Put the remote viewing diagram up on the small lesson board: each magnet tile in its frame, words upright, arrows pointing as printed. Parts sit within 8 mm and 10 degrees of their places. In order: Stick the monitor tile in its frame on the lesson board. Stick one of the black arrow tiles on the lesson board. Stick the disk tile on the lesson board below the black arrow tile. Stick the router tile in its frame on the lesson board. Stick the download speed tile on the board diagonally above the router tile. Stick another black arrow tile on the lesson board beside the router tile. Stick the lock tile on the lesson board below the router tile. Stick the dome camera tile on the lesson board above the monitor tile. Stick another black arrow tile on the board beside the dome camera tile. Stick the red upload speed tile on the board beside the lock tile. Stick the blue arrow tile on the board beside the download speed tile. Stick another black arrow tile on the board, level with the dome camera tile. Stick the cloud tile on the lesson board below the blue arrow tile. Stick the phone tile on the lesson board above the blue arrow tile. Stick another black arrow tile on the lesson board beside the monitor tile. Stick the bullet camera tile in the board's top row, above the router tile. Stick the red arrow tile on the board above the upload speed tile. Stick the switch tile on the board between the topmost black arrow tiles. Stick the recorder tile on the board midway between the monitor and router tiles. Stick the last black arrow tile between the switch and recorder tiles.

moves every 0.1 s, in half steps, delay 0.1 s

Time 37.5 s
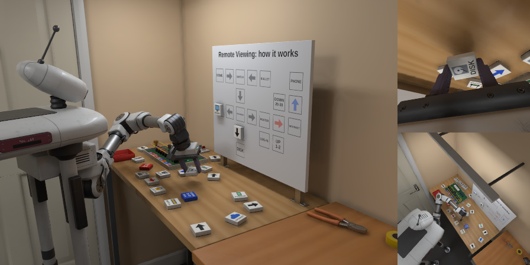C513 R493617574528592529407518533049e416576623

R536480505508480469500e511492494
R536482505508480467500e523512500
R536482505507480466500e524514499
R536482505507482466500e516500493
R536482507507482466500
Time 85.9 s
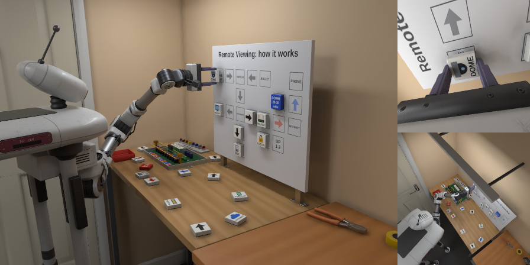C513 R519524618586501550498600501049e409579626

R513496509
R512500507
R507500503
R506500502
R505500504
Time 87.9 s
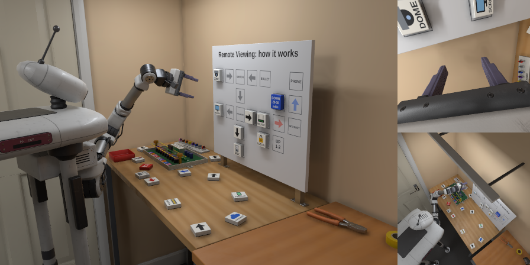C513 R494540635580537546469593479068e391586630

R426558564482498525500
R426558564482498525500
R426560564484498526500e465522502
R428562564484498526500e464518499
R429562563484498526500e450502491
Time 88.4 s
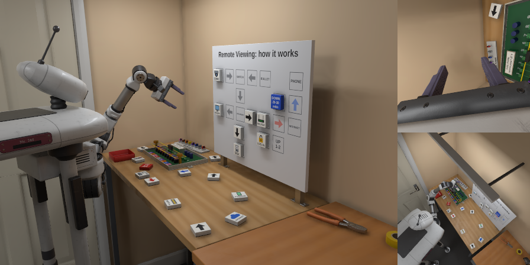C513 R474556652569561540449579465068e379592631

R429560563484498526500e438486483
R427560562484496524500e445482481
R429562561484496526500e454482480
R429564561484498526500e466482483
R429562561484498526500e477486487
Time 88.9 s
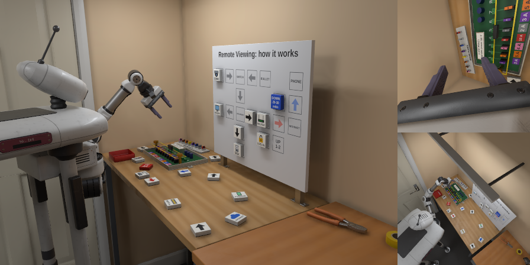C513 R455573668551580530434559453068e366590628

R429564561484496524500e483482489
R432566560484496526500e492486493
R432568560484496526500e503496499
R435570558484498526500e507494498
R436572555486498525500e507488498
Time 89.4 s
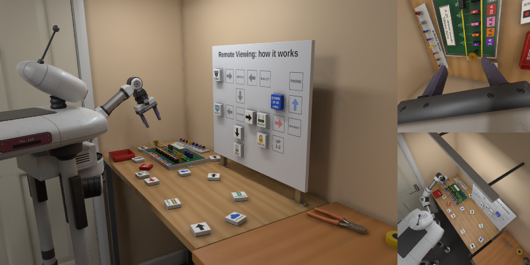C513 R437590684531594518425535445068e363587626

R437574553486496525500
R442580551485496527500
R449584543485498527500
R465576529488498521500e522506509
R479560515492498516500e515500506
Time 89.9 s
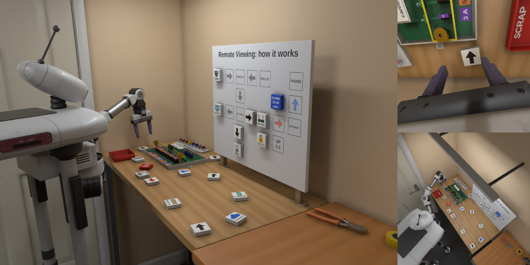C513 R422609697510599506421512440068e368588628

R492532505496498511500
R497512501
hold
hold
R500522496501502498500
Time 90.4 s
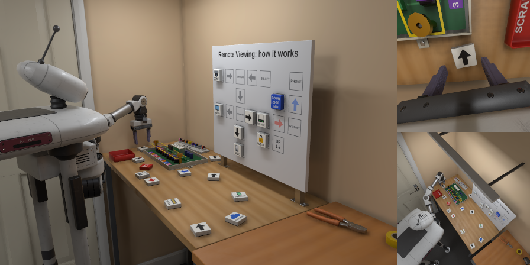C513 R418619700500600500421500439068e370588628

R501544492
R500548496
R501534498500500500473
R500520500
R500508500
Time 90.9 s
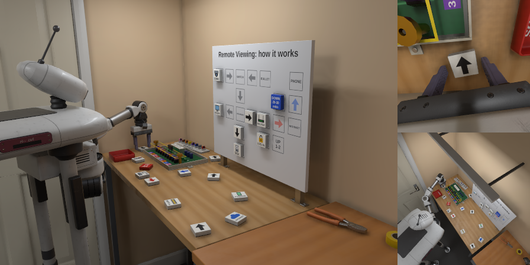C513 R418628699500600500420500439068e366593628

hold
hold
R500500500
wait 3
R500478500504500495500
R500450500507502488500
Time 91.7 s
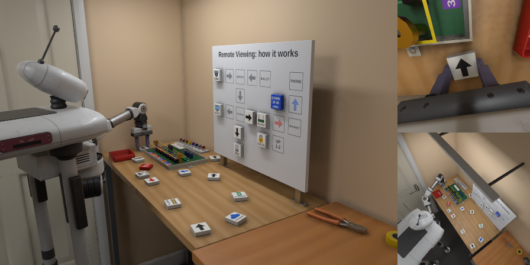C513 R418629699500600500420500439049e365593629

R503418499511502483500
R510402495514502480500
R522396483515502478500
R533400470515502478500
R543408456515502478500
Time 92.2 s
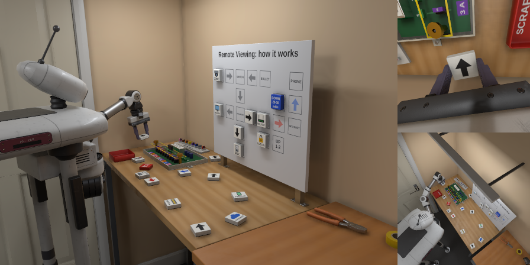C513 R420608697516598510421519442049e361586625

R551416447515502478500
R553422439512502479500
R557426436512502479500
R559432435515502478500
R561434431515502478500
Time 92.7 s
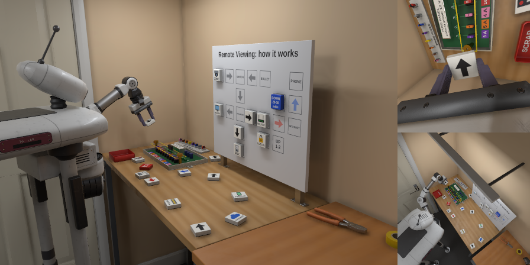C513 R433586683534591523426541447049e355580620

R561438429515504478500
R564440428515504478500
R564442428513502477500
R564442428513502477500
R565444426515502478500e517504511
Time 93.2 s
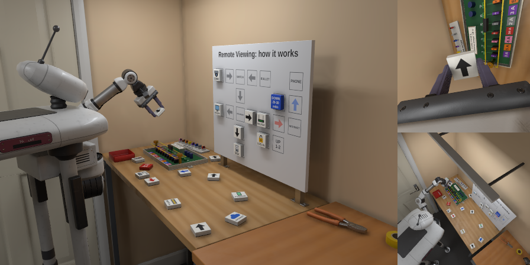C513 R450569665552578534436562455049e352577617

R567446427515502478500e524506516
R569450428515504478500
R569448426515504478500e531490510
R568448423515502478500e542496518
R569452426513502477500e546490515
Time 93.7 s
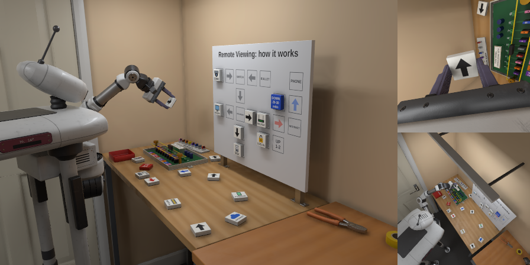C513 R467555645567561542449579466049e358575619

R571452427515502478500e556492517
R571452427515502478500e571498521
R573454427515502478500e581500523
R573452427515502478500e589498519
R573452427515502478500e597498514
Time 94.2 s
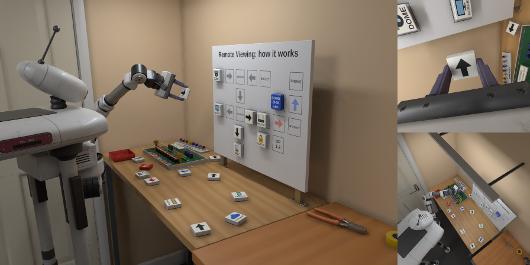C513 R486542625578541548466591478049e375574623

R574456430515502478500e605504511
R578456431515502478500e610504504
R581456435515502478500e619510497
R586458439515502478500e612506487
R587462448515502478500e587496480
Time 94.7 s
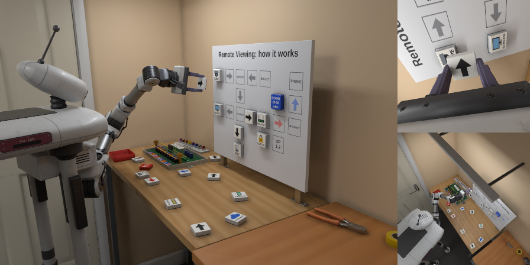C513 R507530607585518550485598491049e403574625

R575470467514502480500e557492481
R562482490510502485500
R548492508
R535498514
R517498511501500498500
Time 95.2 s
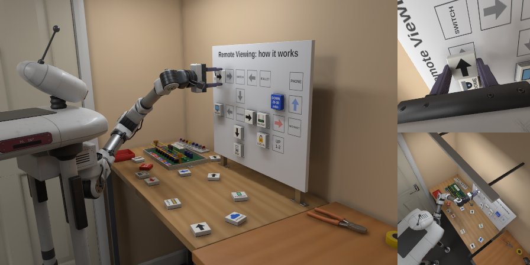C513 R524524600587501550499600501049e419573621

R506500507
hold
hold
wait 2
R506496502501502503510
R511494504500502504509
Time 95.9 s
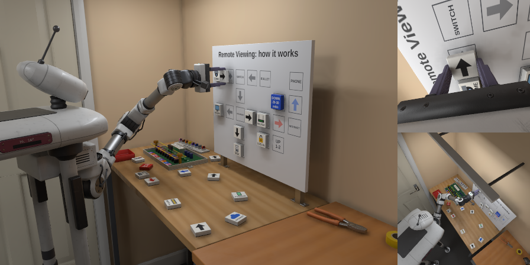C513 R528523601587500550500600501049e420574621

R514494508
R514498508
R512500507
R509500505
R505500504
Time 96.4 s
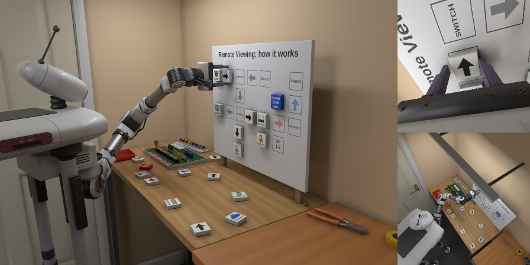C513 R531522603587501549498600501058e421573620

R504500501
R504504501
R502508501
hold
hold
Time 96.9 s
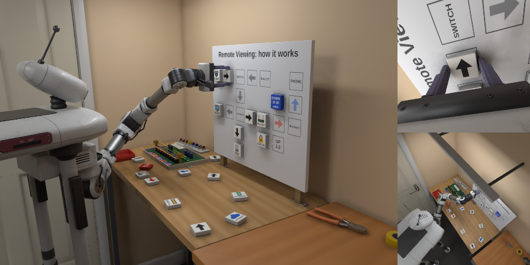C513 R532523604587501549498600501058e422573620

hold
R480502490492500505510e513508501
R460508482483500511500e517512500
R439530487475498516500e501516509
R425554501469498520500e480520518
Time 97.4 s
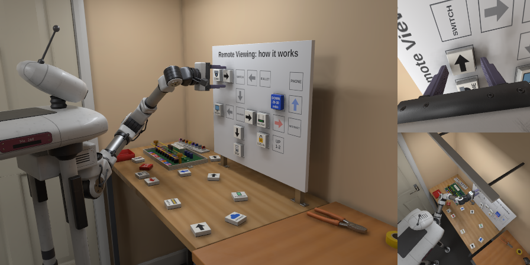C513 R528524602587507549494600495065e423575620

R417570511466496521500e463522524
R419576516466494521500e452520524
R420578518468494522500
R420580518467492524500e450524524
R422580519467492524500e435512520
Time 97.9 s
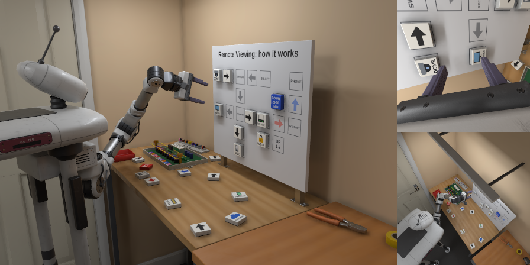C513 R507541604581536546478592467068e414581626

R422578519467490524500e409496514
R422578519469490525500e403494508
R422578519469488525500e405496502
R424578518469488525500e407496496
R424576520471488525500e410498493
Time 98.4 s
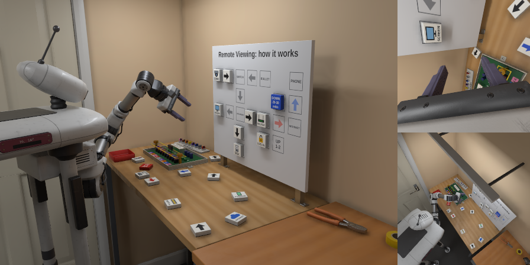C513 R484564610565567537464570438068e392582629

R424578520471486525500e411498487
R424578520473484526500e419506488
R424578518473484526500e421504482
R424578518475484527500e431510484
R424578520475484527500e431506478
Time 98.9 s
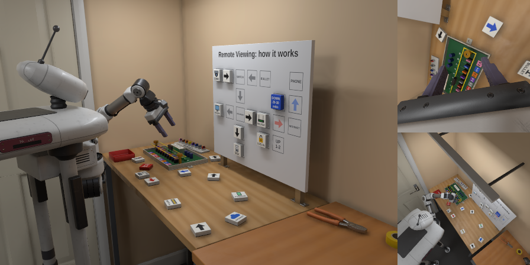C513 R464585615543587524460543419068e370583626

R426578521477484527500e435502475
R426578519477482527500e445510481
R429578518478482528500e450504479
R431582518478482528500e452496473
R436580516480482529500e464496477
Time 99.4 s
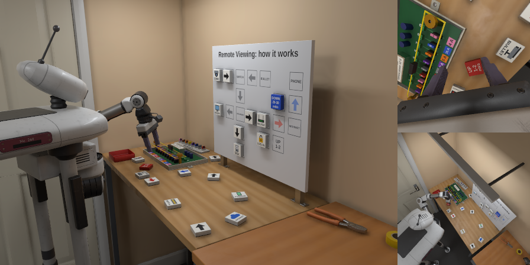C513 R445606620518598510467515407068e353585621

R451568511484484524500
R467554507488488519500
R483530504493494512500
R496510500
hold
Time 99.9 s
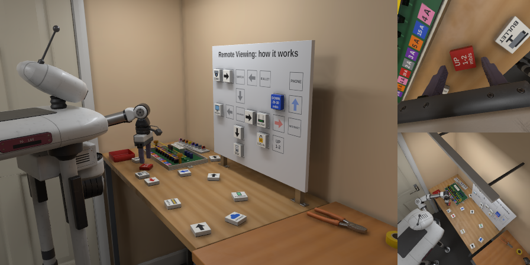C513 R435620622500600499476499403068e348586618

hold
R501520503503500499500
R501538503
R502542501
R500532500
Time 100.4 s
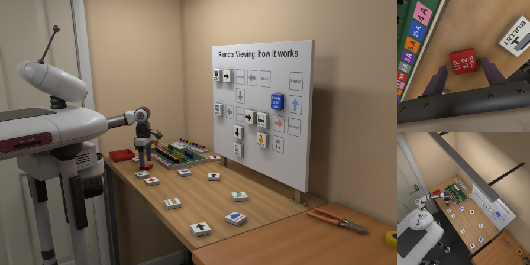C513 R435625622500600500476500403068e348587618

R502518501
R500506500
hold
R500500500500502500473
hold
R500502500500500500500
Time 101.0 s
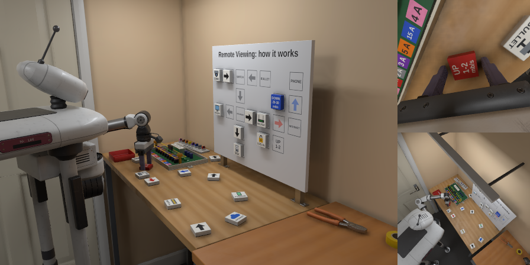C513 R435628622500600500476500403068e347589619

hold
hold
hold
hold
hold
R500478500
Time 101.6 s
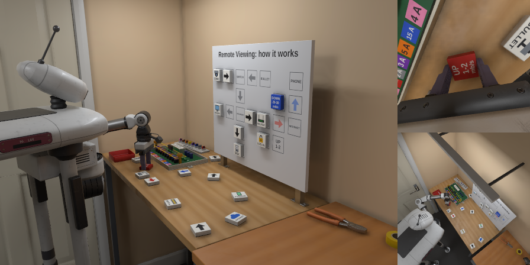C513 R435628622500600500476500403049e347590619

R503452497
R516428487
R529414475
R543416461
R556428449
